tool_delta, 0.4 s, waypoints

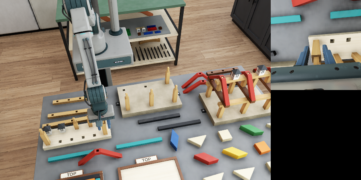R -176 884 610, 0 100 0, -98 0 -19, 34. Base. Camera 1816, -3 73 69, 100 4 0

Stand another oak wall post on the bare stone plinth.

R500500505500500500500 B500500500
